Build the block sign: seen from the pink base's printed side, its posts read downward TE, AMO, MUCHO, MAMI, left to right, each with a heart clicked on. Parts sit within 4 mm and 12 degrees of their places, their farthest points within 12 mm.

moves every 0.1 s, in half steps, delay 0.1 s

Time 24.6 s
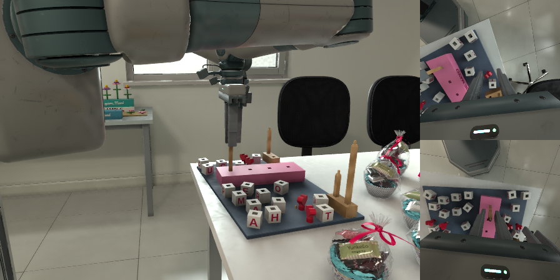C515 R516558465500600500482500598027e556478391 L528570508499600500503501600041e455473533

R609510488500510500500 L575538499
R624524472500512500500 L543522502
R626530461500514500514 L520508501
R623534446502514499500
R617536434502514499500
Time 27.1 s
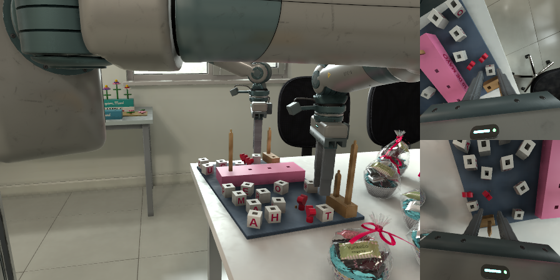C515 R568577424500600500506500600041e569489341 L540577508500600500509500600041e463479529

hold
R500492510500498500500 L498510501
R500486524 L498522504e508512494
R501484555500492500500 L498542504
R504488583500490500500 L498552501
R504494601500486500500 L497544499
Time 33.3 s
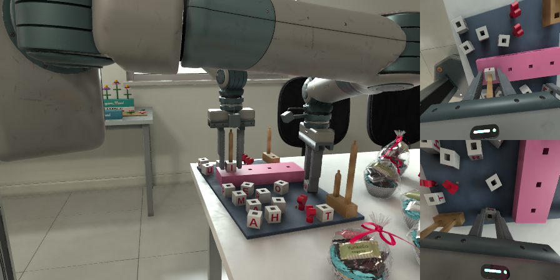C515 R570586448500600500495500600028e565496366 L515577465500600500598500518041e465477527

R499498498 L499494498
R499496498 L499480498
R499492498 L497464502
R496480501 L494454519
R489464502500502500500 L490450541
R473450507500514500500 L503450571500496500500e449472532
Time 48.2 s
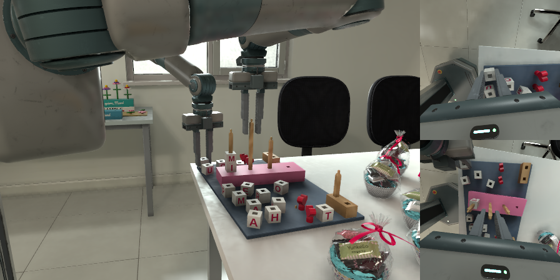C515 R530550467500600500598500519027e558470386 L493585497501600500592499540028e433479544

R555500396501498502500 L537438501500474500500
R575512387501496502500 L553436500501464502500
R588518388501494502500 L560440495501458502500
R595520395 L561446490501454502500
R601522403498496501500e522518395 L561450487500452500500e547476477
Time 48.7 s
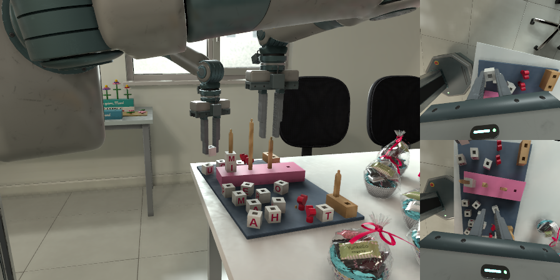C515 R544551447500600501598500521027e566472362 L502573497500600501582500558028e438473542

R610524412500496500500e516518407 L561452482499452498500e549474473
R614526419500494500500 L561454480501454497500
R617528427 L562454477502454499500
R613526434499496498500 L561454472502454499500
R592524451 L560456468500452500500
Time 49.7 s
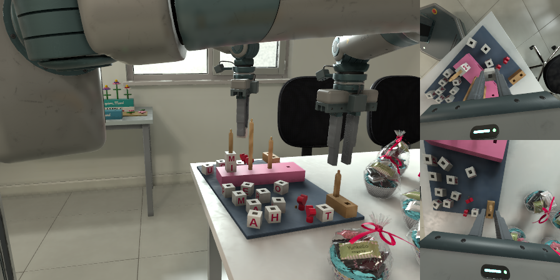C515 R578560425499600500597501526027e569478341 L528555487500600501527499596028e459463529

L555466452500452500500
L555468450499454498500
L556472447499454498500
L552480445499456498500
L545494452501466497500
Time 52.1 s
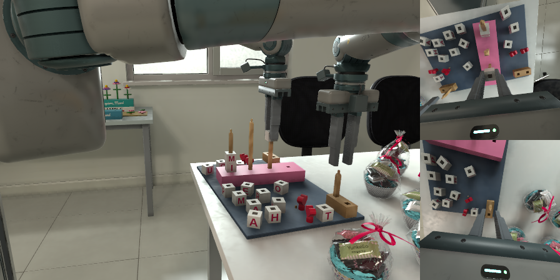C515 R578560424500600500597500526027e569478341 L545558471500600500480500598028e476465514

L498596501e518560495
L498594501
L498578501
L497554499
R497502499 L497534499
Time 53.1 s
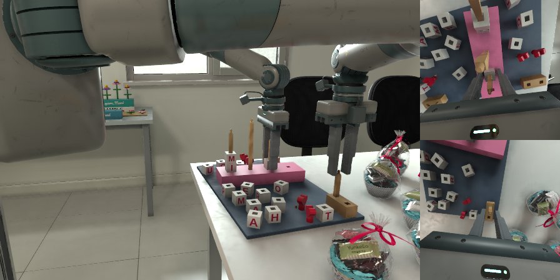C515 R578570425499600500597501526027e569484342 L545578471500600500480500598041e479477514

R497542499502500499473 L498456501
R497516499 L499420498500508500500e493456500
L499390496500516500500e490442500
R497500499500500500500 L504370488500526500500e493434493
R497496499 L505372479500532500500e497434485
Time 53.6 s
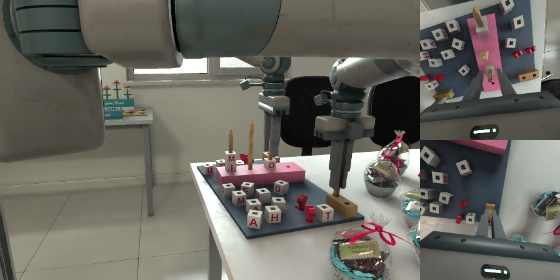C515 R578575425500600501597500526009e569487342 L546562471500600500487500599041e477468514

R497482499 L499404464500532500500e504452481
R497462499e499476503 L488446447500530500500
R498436501 L467502431500532500500
R496420505 L448546422500536500500
R490430524 L431578421500540500500
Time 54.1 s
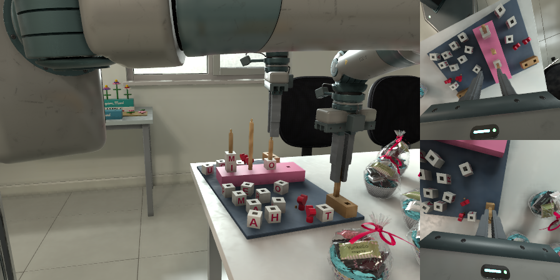C515 R578567425500600501597500526009e569481342 L543553460500600500511500599041e478462511

R481452550 L424594426500542500500e522548490
R472474583498502501500 L422600430498540501500e520550491
R463486608500504500500 L425596437498538501500
R458494622499506498500 L437580451498528501500
R454496627501506497500 L453560467
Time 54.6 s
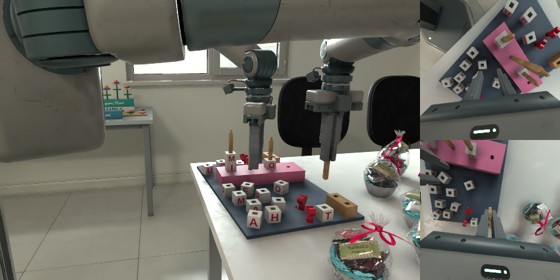C515 R573561441499600500597501524009e567479357 L528572446500600500537500593041e482471509

R452500628501506497500 L473534482499508498500
R453502625502506499500
R452506621
R455510611502504499500
R463514587502504499500
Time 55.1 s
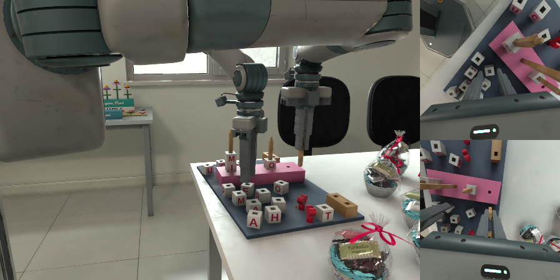C515 R564562466500600500598501520009e560481382 L525577444501600500541500591041e483474509

R474514561
R486510532 L498498497
hold
hold
hold
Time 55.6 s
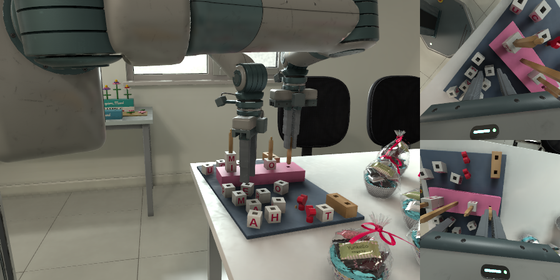C515 R560564474500600500598500519009e557483390 L525577444501600500541500591041e483474509

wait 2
R499504498
R499510498
R499516498500498500500
R497518499
R497522499
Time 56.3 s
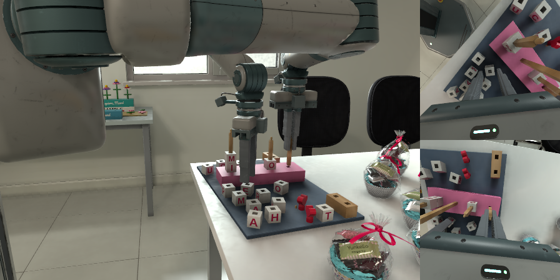C515 R560566474500600500598500519009e557484390 L525577444501600500541500591041e483474509

R497526499
R499536498
R499544498
R499548498
R499550498
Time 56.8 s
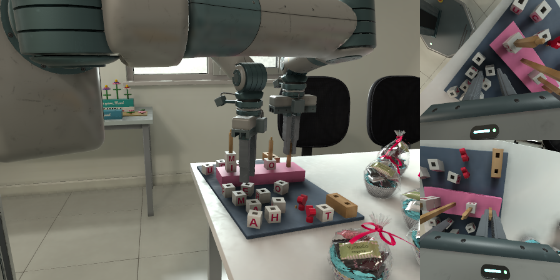C515 R560570474500600501598500520009e557487390 L525577443501600500541500591041e483474509

R499542498
R499532498 L500500500
R499520498 L500510500
R499516498500500500518 L500522500
L500540500
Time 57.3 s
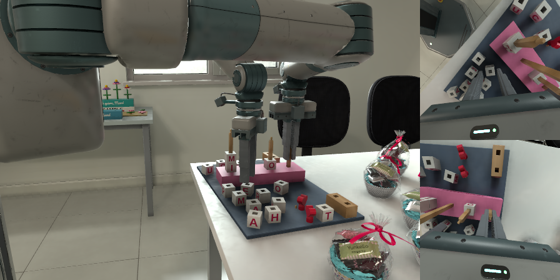C515 R560573474500600500598500520011e556489391 L525578443501600500541500591041e483475508

R498502501 L500550500
R496476498 L497542499500500500500
R495456496 L496526498500500500460
R500428493500502500500e502456496 Le502512499
R506406484500506500500
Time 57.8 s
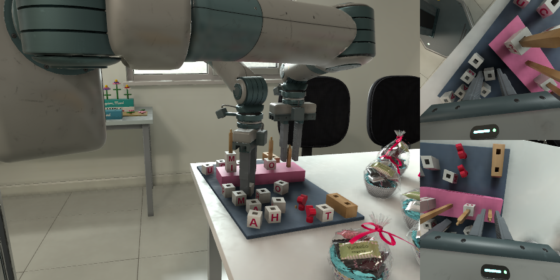C515 R560572474500600500598500520027e557487390 L525586444500600500541500591028e484480508

R518406459500508500500 L499500498
R526420429500510500500 L499496498
R534448398500512500500 L499482498
R540470378498514501514 L500464500500498500500
R540488368498514501500 L507434500500490500500e494456502
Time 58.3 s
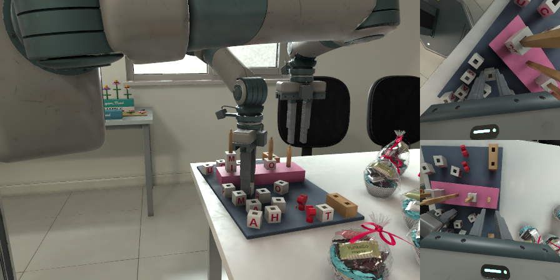C515 R565556462500600501599499513028e563476375 L525585444500600500541500591028e484479508

R539498366498514501500 L517412503500482500500e493442500
R539504366498514501500 L536394509501474502500
R537510367498514501500 L553392517501468502500
R537514370498514501500 L571398526500464500500
R532518378500512500500 L584410537500462500500
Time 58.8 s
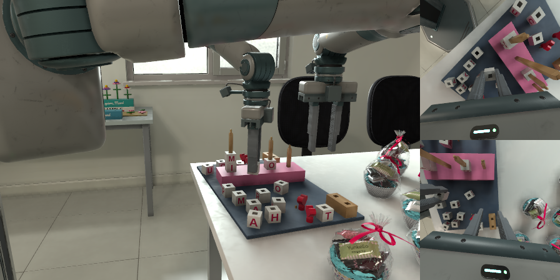C515 R574557435500600500600500503041e568476348 L532566445500600500526500597028e483467507

R525516403 L588424551500462500500e502476489
R517514430 L592436566500462500500e505482487
R508508463497502499500 L587454581502462499500
R503504483 L582470594501462497500
L571492599501464497500
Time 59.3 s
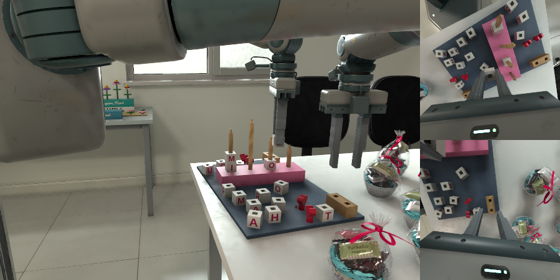C515 R579560419500600501600500499041e569478335 L550553457499600500499500600028e483464506

L557510599501468497500
R496498501500500500500 L539526578502476499500
L521532551502486499500e506526498
L508524526e507516495
Le505512497
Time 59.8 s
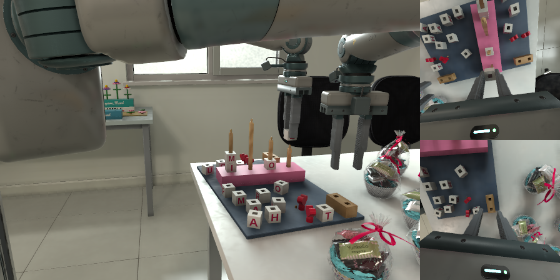C515 R579560419500600500600500498041e569478335 L560556474499600500481500598028e484469507

hold
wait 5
L496498501
hold
hold
hold
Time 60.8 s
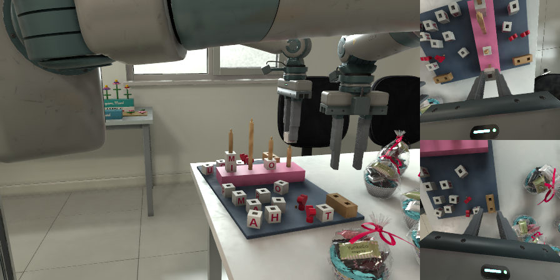C515 R579560418500600500600500499041e568478335 L560557475500600500481500598028e484469507

L497508499501498497500
L497518499499498496500
L496530501
L497538502
L498552501
L497564499e510538493
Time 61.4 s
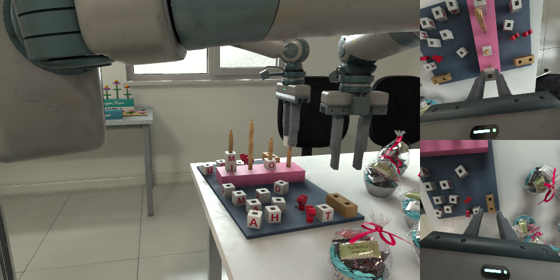C515 R579560418500600500600500499041e568478335 L560561475502600500480501598028e483471508

L497570499
L497568499
L497554499
L497536499
L497518499
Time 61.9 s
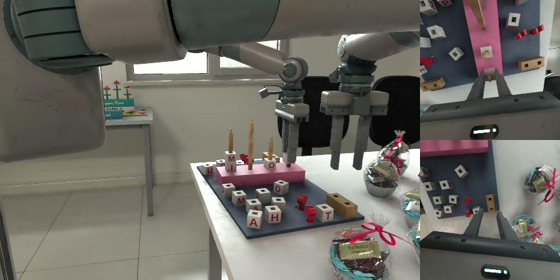C515 R579560418500600500600500498041e569478335 L560575474501600500480501598028e485480507

L497506499500500500513
hold
hold
hold
L498496501
L497480502
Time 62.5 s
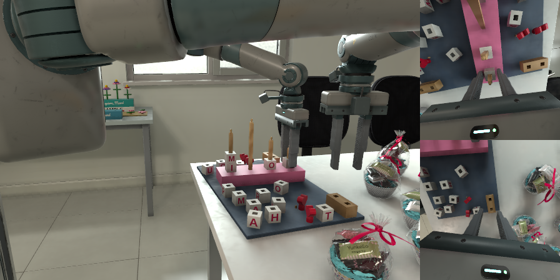C515 R579560418500600500600500499041e569478335 L560577474501600500480500598041e485481507

L497456499501500497500
L493420493498506494500e483450514
L486390483496512488500
L472378463494520480500
L455384441495526475500
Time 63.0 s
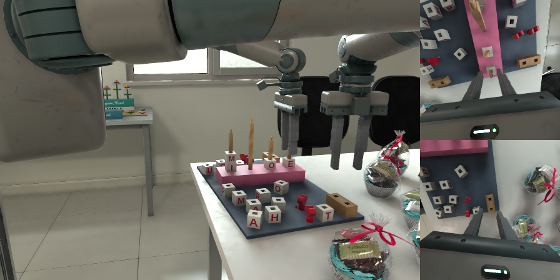C515 R579560418500600500600500499041e569478335 L559562472507600498485503599041e481470511

R483498500 L434408422494530470500e441436548
R465502502 L415432408496532469500e444444541
R432514503e500500507 L400462404496532469500e447460539
R404528505 L389484406496530469500e453474535
R382542506 L382504417498530470500e458498538
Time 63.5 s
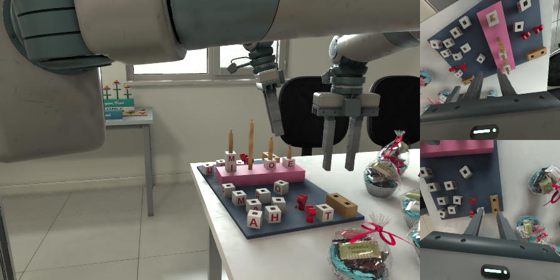C515 R570562419500600500600500498041e568478335 L543549454528596493508505600041e469458519

R372552505 L376520430498530470500e463518538
R372558505 L373534447500530468500
R380558505 L379544462500528471500
R403550504 L402546478500520478500
R431540502 L434542489500512486500
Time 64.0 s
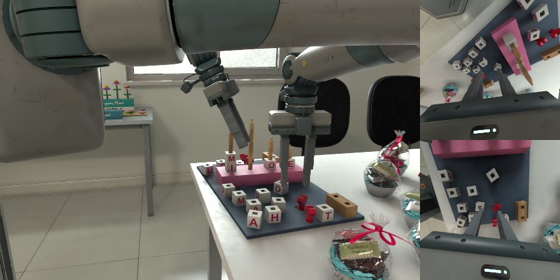C515 R546574420500600500600500499041e569483341 L519555444546588486528501596041e461466528

R461524500 L465528495
R483512500
L493504497
hold
hold
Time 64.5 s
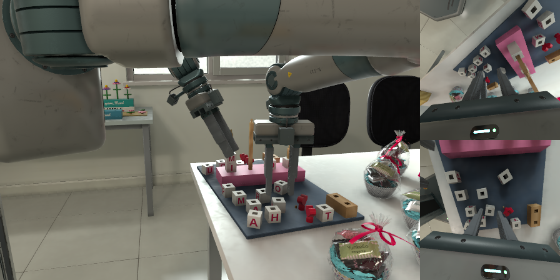C515 R541577420500600500600500498041e569486343 L515559443548586485530500595041e460472530

R497508499
R497522499
R498540497
R499550498
R499542498
R497528499
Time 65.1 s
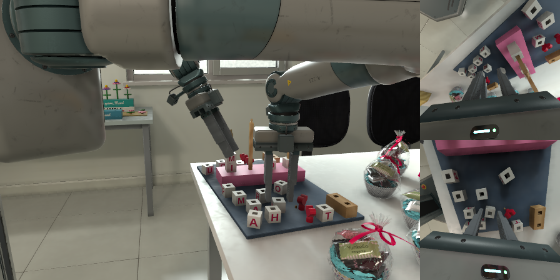C515 R541583420500600500600500498041e569491344 L515559443548586485530500595041e460472530

hold
hold
hold
R499498498500500500460
hold
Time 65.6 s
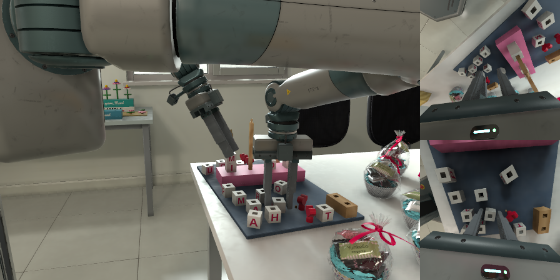C515 R541586420500600500600500499040e569492344 L515559443548586485530500595041e460472530

hold
hold
R498496501
R498480501
R499462506500504500500e501476504
R501442519500516500500e500464514 Le500500500
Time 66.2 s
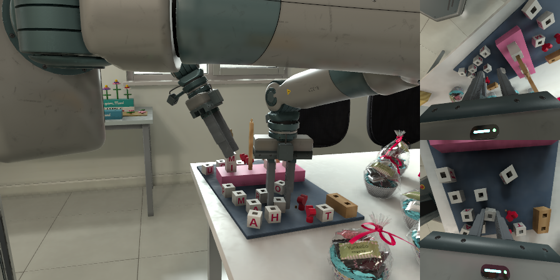C515 R541585420500600500600500498028e569491344 L515559443548586485530500595041e460472530

R501434533500532500500e501462526
R501434548500544500500e499464537
R501438555500548500500
R503442557500550500500
R503446557502550499500
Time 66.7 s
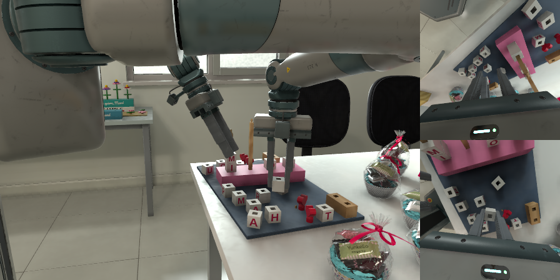C515 R542572428500600500597500474028e568483351 L515559443548586485530500595041e460472530

R502448559502552499500
R503450561502552499500
R502452562500552500500
R502454562500550500500
R504454563500550500500
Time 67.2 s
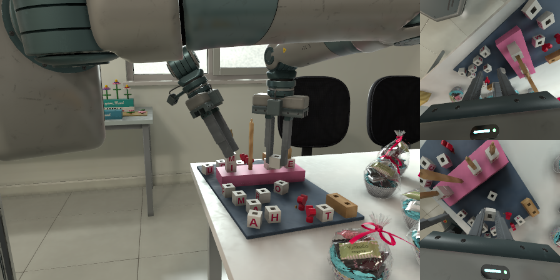C515 R543563439500600500583500444028e567479359 L515559443548586485530500595041e460472530

R504456565502550499500
R504458565502552499500
R504460565502552499500
R504460565500552500500e479478561
R503462568500550500500e476476563
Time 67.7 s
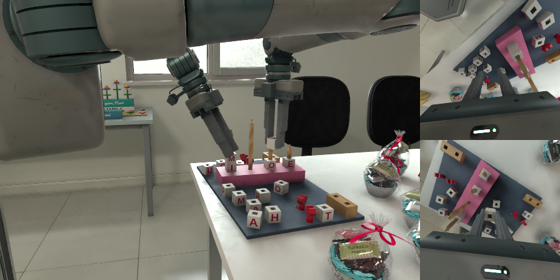C515 R544554454500600500554500416028e563474373 L515559443548586485530500595041e460472530

R504466570500550500500
R506472571502548499500
R505486564502540499500
R504502551502528499500
R500508532
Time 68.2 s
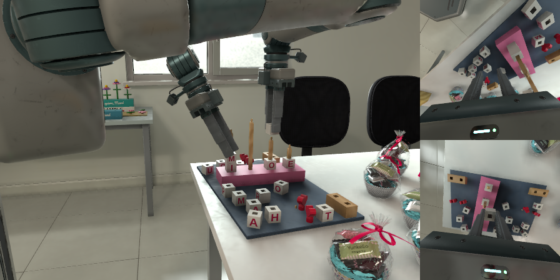C515 R545548468500600500524500403028e558471385 L515559443548586485530500595041e460472530

hold
hold
hold
hold
hold
hold
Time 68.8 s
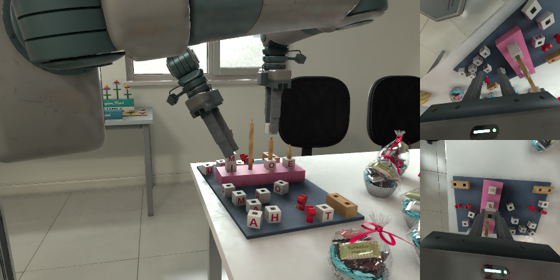C515 R545550471500600501520501402028e557472387 L515559443548586485530500595041e460472530

R499498496
R501498494
hold
R501498497
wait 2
R499504498499502503500 L501498487
R499512498 L507500471
